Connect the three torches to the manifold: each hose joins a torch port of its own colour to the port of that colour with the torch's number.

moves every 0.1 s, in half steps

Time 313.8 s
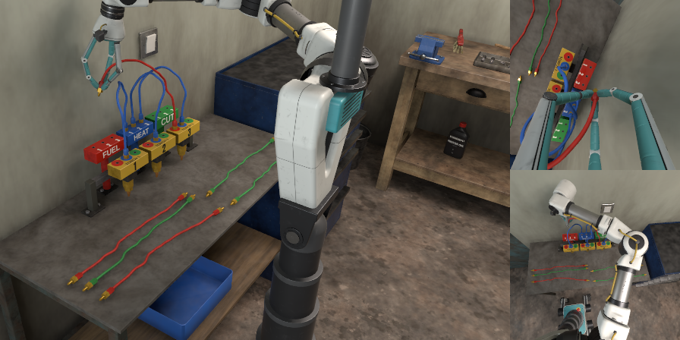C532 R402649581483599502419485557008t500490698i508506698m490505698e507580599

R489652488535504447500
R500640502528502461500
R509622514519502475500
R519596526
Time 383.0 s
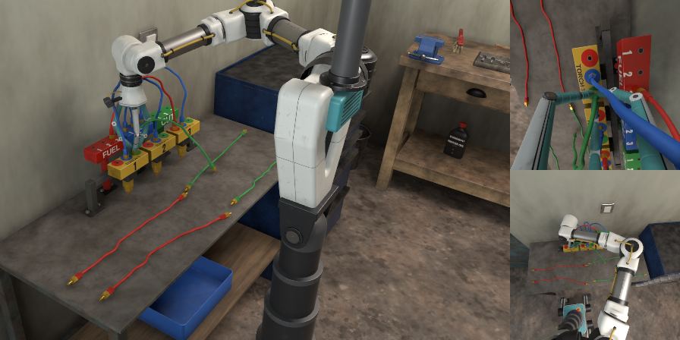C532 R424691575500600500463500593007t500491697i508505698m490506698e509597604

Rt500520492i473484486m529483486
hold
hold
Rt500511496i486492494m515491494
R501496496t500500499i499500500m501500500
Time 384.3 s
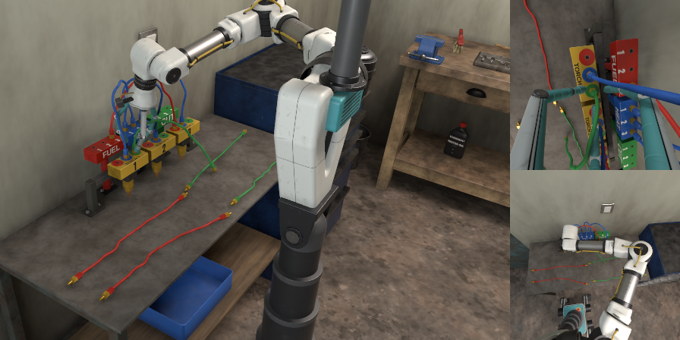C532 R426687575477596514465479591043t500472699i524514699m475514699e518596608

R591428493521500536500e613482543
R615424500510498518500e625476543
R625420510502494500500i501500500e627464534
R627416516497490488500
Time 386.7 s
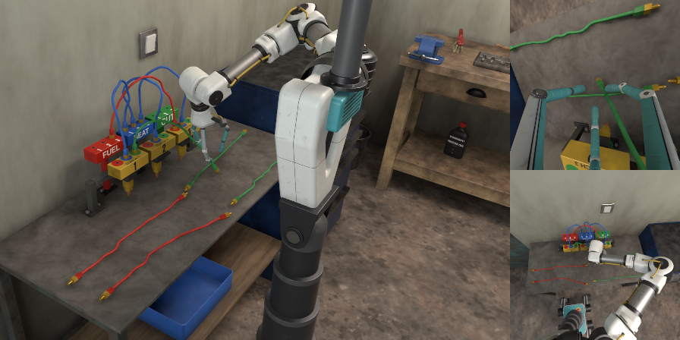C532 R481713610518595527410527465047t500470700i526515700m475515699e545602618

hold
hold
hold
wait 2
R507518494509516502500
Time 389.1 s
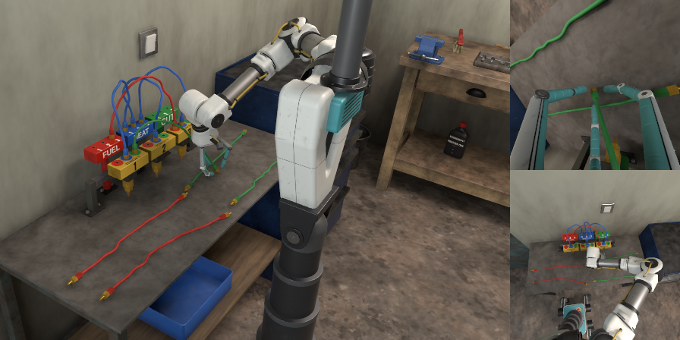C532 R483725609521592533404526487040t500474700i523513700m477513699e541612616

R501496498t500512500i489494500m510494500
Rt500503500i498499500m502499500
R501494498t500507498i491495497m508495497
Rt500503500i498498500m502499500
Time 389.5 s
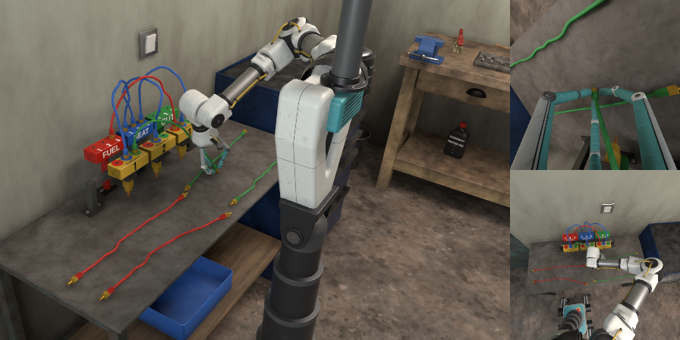C532 R483725609521592533404526487015t500487699i512507699m488507699e541612616

Rt500504501i497498501m503499501
Rt500505498i493496497m506497498
Rt500513494i481489491m518489492
Rt500519491i474485486m525485487
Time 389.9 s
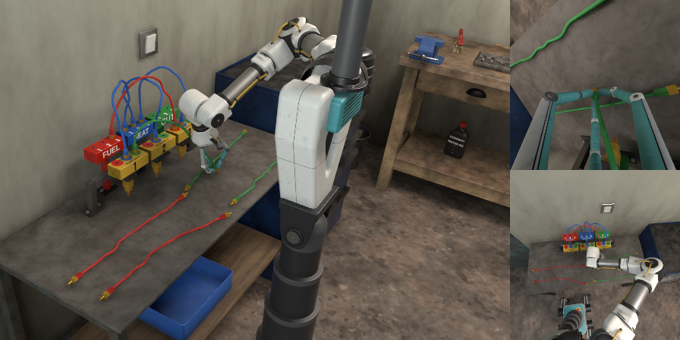C532 R483725609521592533404526487009t500489699i510506699m490506699e541612616

Rt500520492i474485487m526485487
R501494498t500519492i474485487
R499482496500496500500
R497464495496492499500m526485487
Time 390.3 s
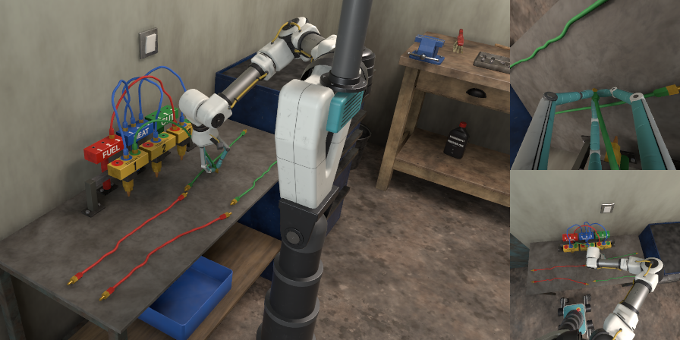C532 R483725609521592533404526487008t500491698i509506698m490506698e541612616

R491438490494488499500
R487416487490482500500e527458508
R481392480487476499500e527444508
R476374475485470497500
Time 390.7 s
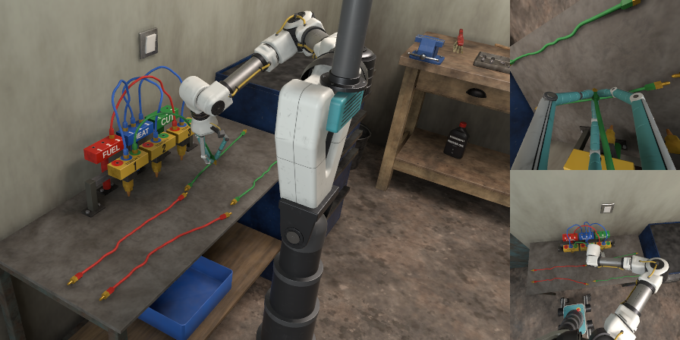C532 R481714608518593531406525477008t500491698i509506698m490506698e545606617

R469360466483464498500
R466354461483460498500
R465352455485456497500e505434497
R464352451487456497500
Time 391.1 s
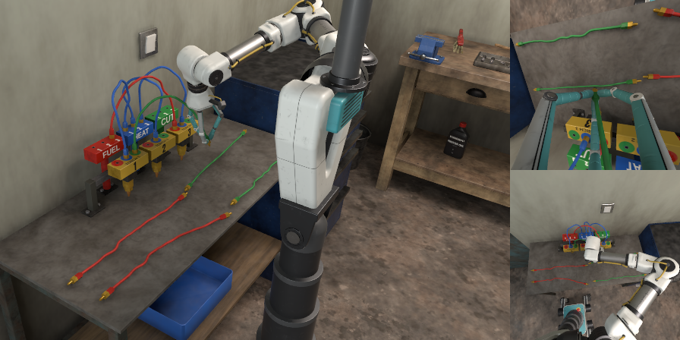C532 R476692602513596525413523456008t500491698i509506698m490506698e547596618

R461352449487454497500
R461354447489454496500
R461354447489454496500
R459356446489454496500t500518493m527486487e482436486
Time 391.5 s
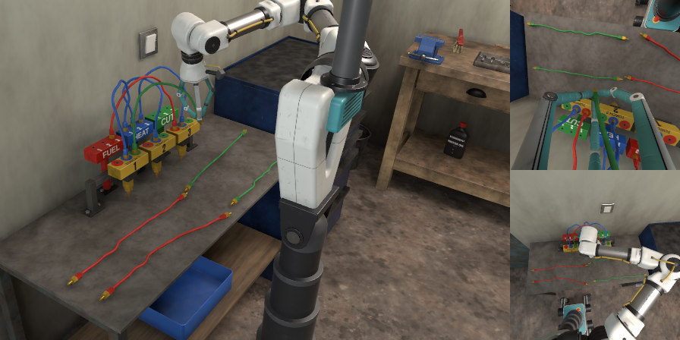C532 R469669594508597522428521434008t500491698i509506698m490506698e546586617

R455356447491454498500e477434483
R451358448492452500500e475434479
R445360449494452499500
R435366451496452499500
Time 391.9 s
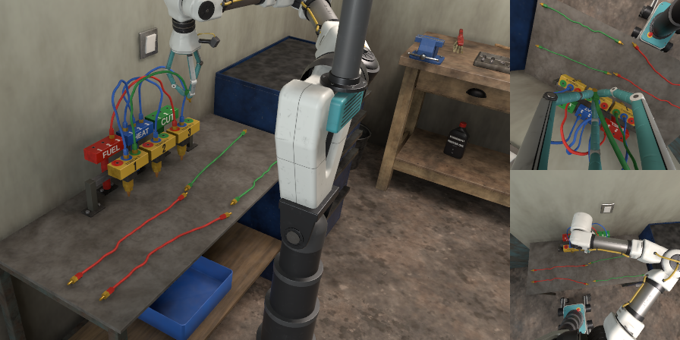C532 R461647587503598519447518417008t500491698i509506698m491506698e541576613

R413384463502454500500
R395406479510458500500
R392434521516466500500e426472464
R400458562521472501500e445488474
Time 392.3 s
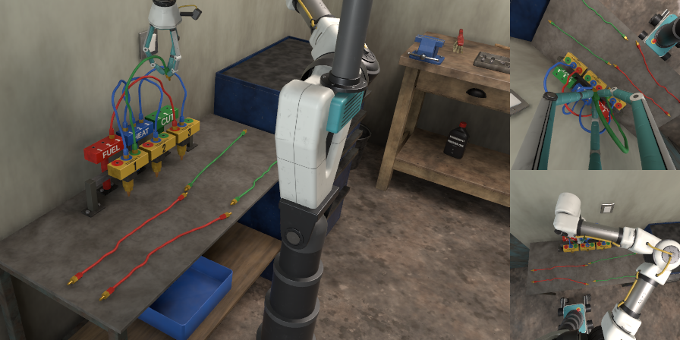C532 R446631583499598522468520407008t500491698i509506698m491506698e529568607

R421476603523478503500e473498488
R444490628523484503500
R459498643523486503500
R471504647521490501500
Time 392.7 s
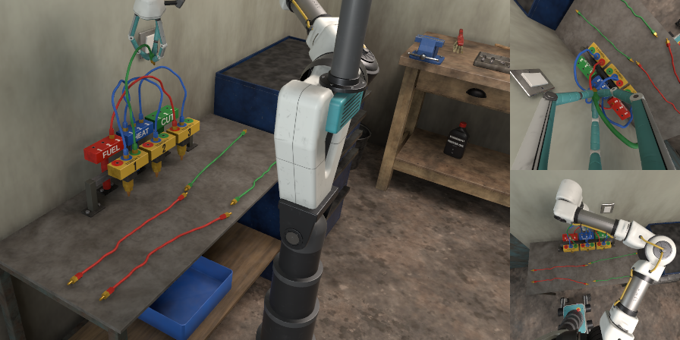C532 R435629602496594533478531408008t500491698i509506698m491506698e525569605

R481510648519492502500
R493522645511494502500
R503552627493496504500t500517493i473484486m527485486e531542526
R512586602471496507500e538552530
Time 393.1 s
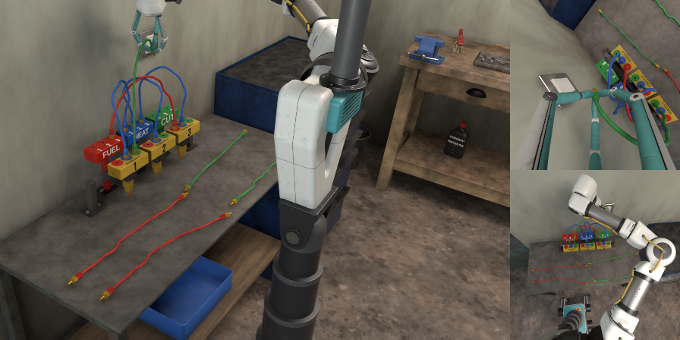C532 R432631623494592538481537409008t500491698i509506698m491506698e527574608

R514616567449496510500
R513634538437496511500
R511644514435496511500
R508646500441496512500
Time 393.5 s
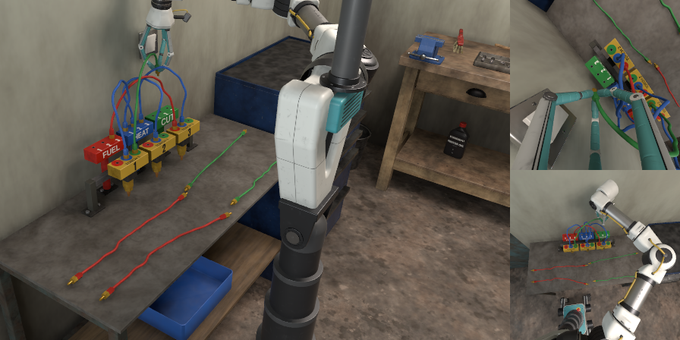C532 R433653633490599508482506402008t500490698i509506698m491506698e532585613

R498636490455498509500t500520492m526485487e500576508
R488618484471498507500e484562502
R477592479e474542494
R473570480
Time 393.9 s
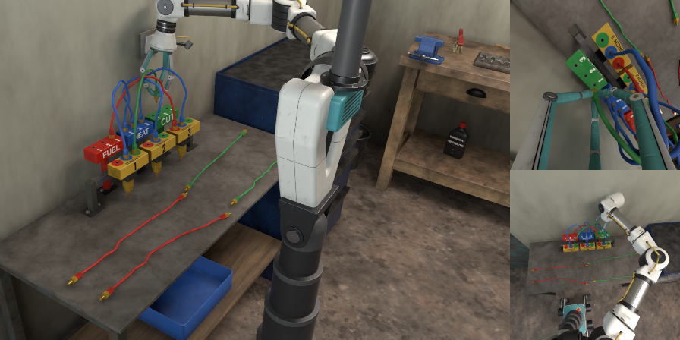C532 R432673630486598488484485402008t500491698i509506698m491506698e531595614

R477540483
hold
hold
R501498496
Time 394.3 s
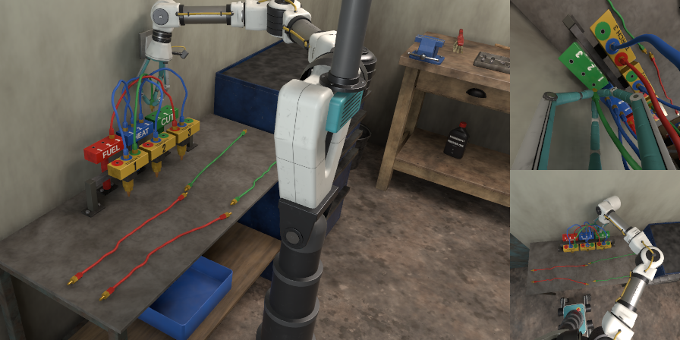C532 R429678628486598487484485402008t500491698i509506698m491506698e528597613

hold
hold
R504504499498500500500
R504512501
R504516501
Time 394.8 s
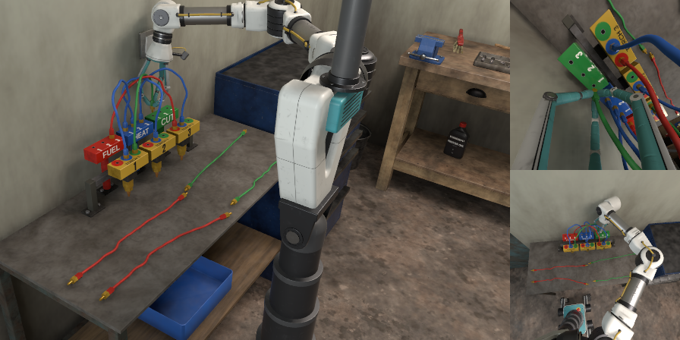C532 R429680629486598486484484403008t500491698i509506698m491506698e529598613

R504516499498500499500
R501514498
R501516496
R501518496500500500500
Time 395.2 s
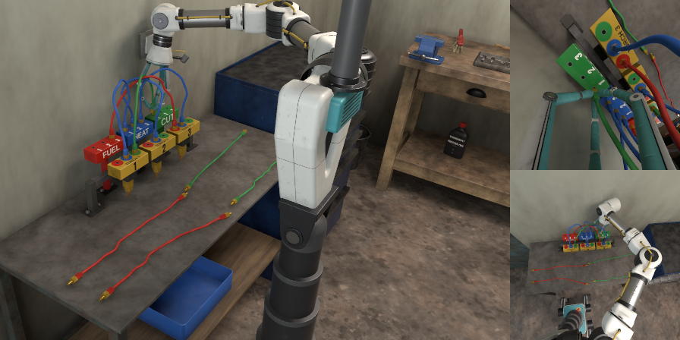C532 R430683629486598485484483403008t500491698i509506698m491506698e528599613

R501520498
R501514498
hold
hold
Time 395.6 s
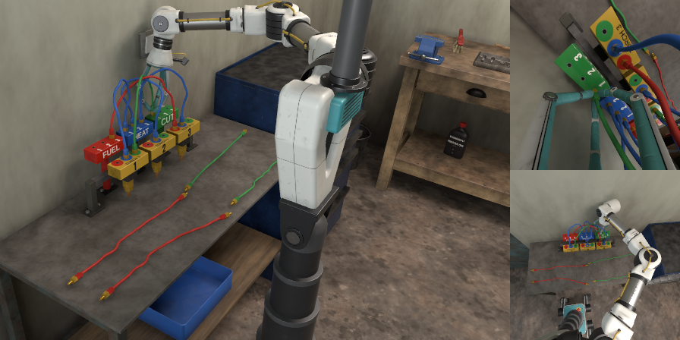C532 R430684629486598485484483403008t500491697i509506698m491506698e528600613

hold
hold
R501504496509500494500t500518493i475484488m524485488
R499504496520500487500t500517494i477485489m523486489
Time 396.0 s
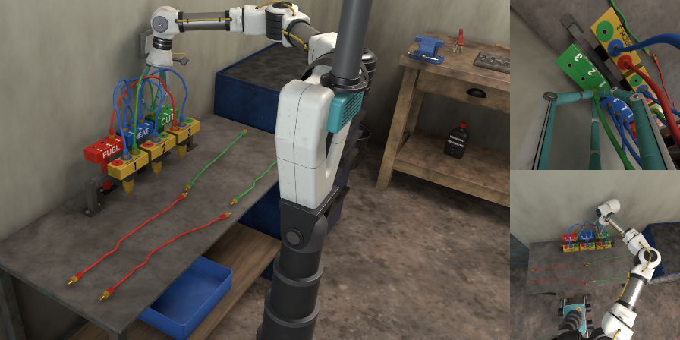C532 R430684629487598487484485402008t500491697i509506698m491506698e527600613

R496504493527500483500t500516494m522487490
R497504495529502483500t500515494i478486489
R499504496522502487500i479486490m521488490
Rt500515495m521488491
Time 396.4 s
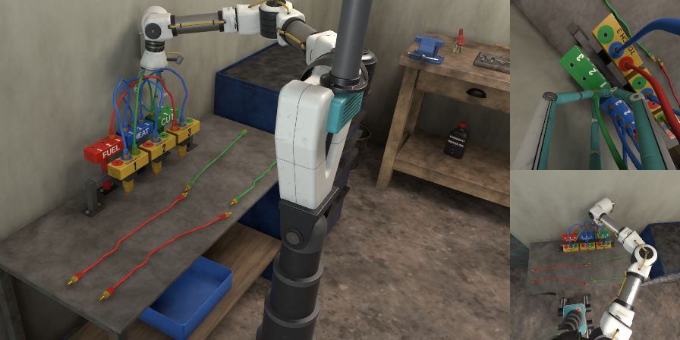C532 R429684629495600500483499402008t500491698i509506698m491506698e523599611

hold
R504504501503500497500
hold
Ri480487491m520488491
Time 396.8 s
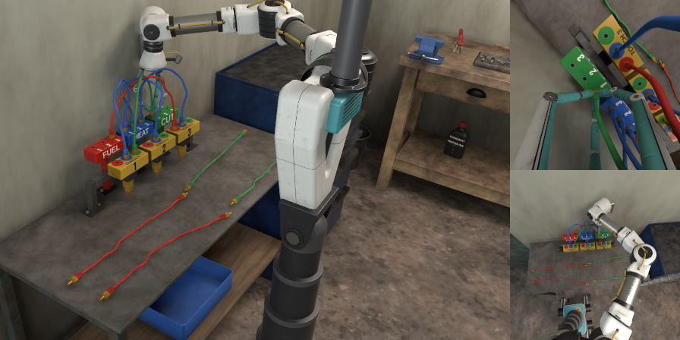C532 R429684629496600502483501401008t500491698i509506698m490506698e522598611

Rt500519492i476484488m525486488
R505502503t500529486i463477478m537479479
Rt500531485i461476476m539477477
R505508503i461475476
R505514503m540477477e498502499
R505522503
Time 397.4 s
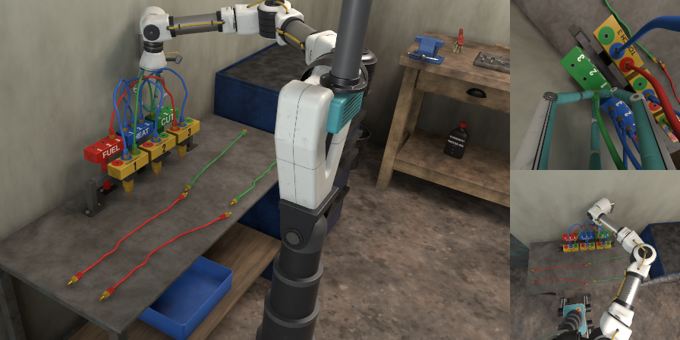C532 R429685629496600502483501401007t500492697i509506698m491506698e522598610

R505528503
R505532505
R505536505
hold
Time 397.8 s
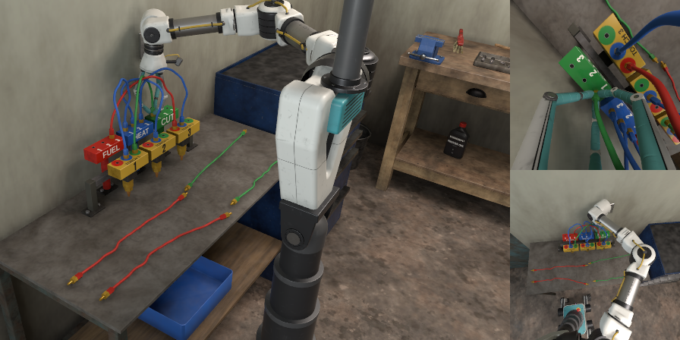C532 R429686629496600502483501401007t500492697i509507697m491506698e522599610

hold
R503518503
R503512503
R505506503
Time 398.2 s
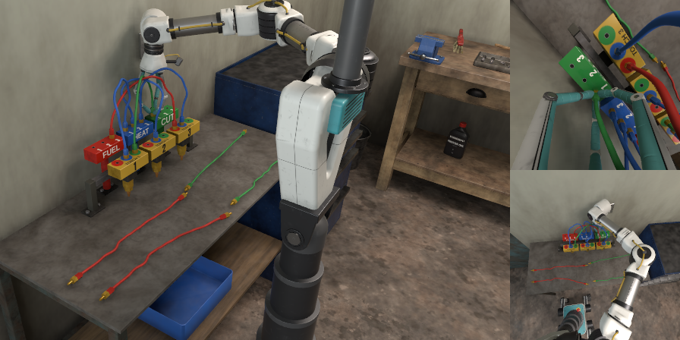C532 R429686629496600502483501401007t500492697i509507697m491506698e521599610

R504502501
R504502501
R504502501
hold
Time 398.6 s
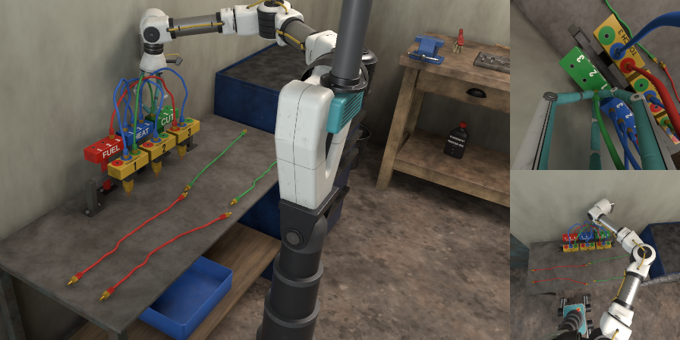C532 R430686629496600502483501401007t500492697i508507697m491506698e522599610

hold
R502498500
R501494498
hold
R499494496
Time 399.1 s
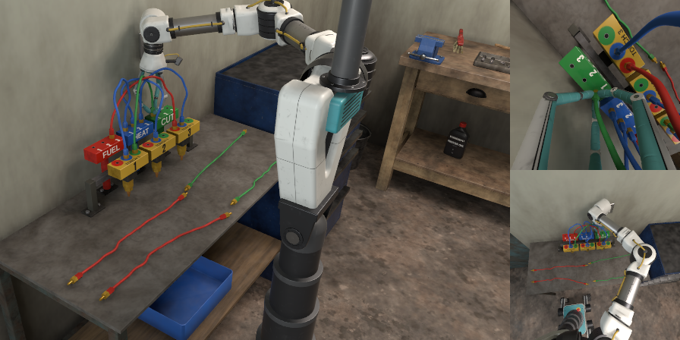C532 R429686629497600502483501401007t500492697i508506698m491506698e522598610

Ri461476477m539477477
hold
hold
Rt500516494i479487491m521488491
R501496498t500499500i500500501m500500501
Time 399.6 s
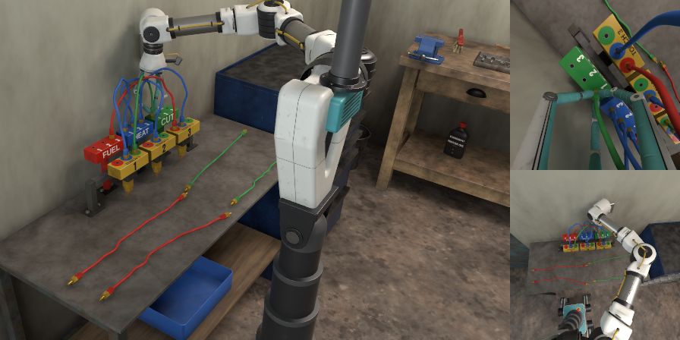C532 R429686629497600502483501402008t500491698i509507698m491506698e522598610

Rm499500500
R501492498t500499499i501500499m499501499
R503480497t500499500i501500499m499501499
R505462497t500498500i501501499m498501500
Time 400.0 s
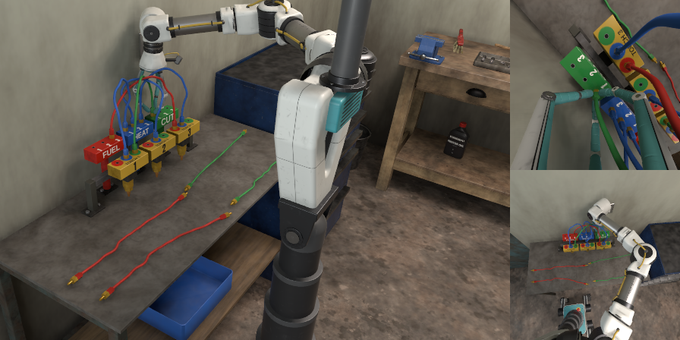C532 R429685629497600502483501402013t500489697i512508698m488508698e522598610

R512436497t500490501i508504500m492504501
R518412500t500487502i510505501m490505501e522464505
R526386504t500489501i509504501e522448505
R527364508
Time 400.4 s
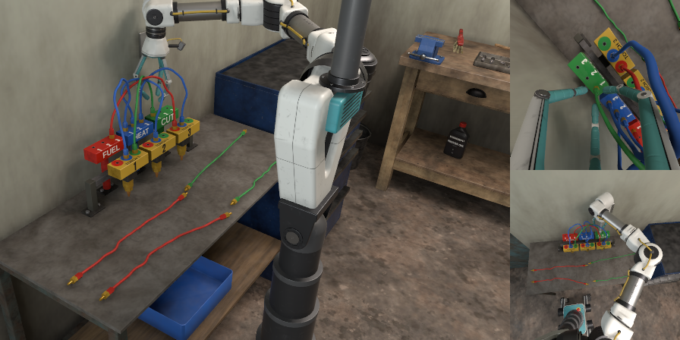C532 R432671630496600502483502402037t500475699i521513699m479513699e525593611

R521348511t500498500
R514342507m499500500
R516344488500504498500i501500500e504438489
R524356464500508498500e510436491
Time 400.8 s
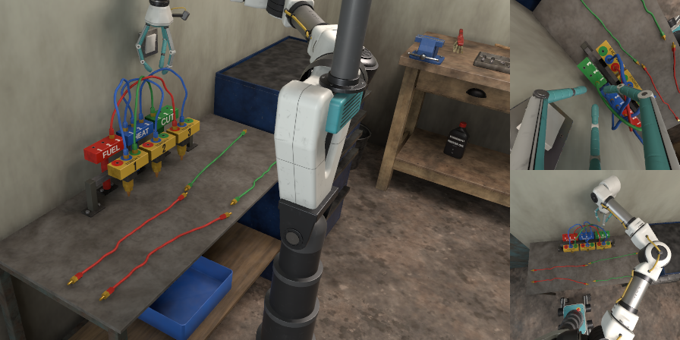C532 R435647631496600502482501402039t500474699i522513699m478513699e528583611

R542388424501514498500
R559428394501518496500
R572468370501522496500
R577494363501524496500e561490515
